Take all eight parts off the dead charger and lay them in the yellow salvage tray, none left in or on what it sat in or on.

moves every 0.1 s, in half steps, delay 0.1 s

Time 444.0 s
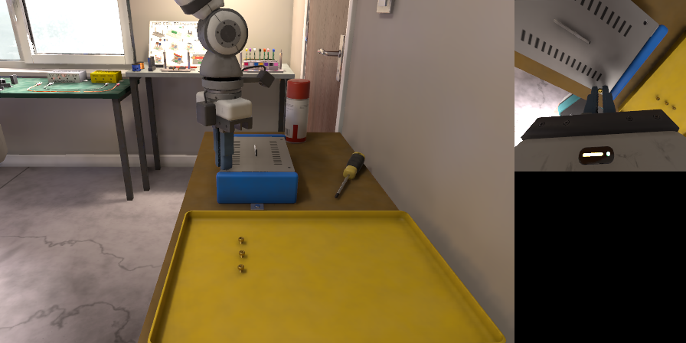C524 R485566403500600499566500425008e427437383

R500498502502386500500
R500498502502386500500
R498498502502384500500
R498498502502384502500
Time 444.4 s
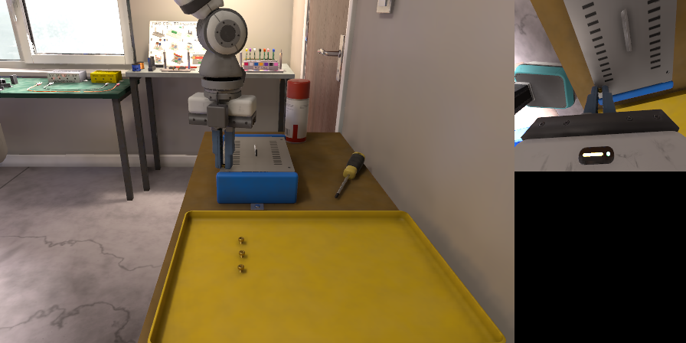C524 R485566403500600500600500494008e427437383

R498498502500384502500
R498498502500384500500
R498498502500384502500
R498498502502384502500
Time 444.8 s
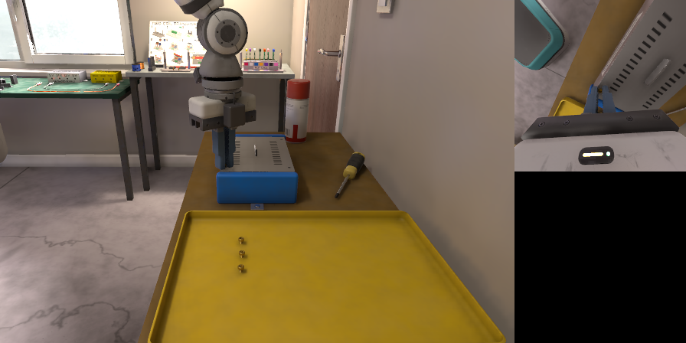C524 R485566403501600500572500570008e427437383

R498498502502384502500
R498498502502384502500
R498498502500384500500
R498500500500384500500
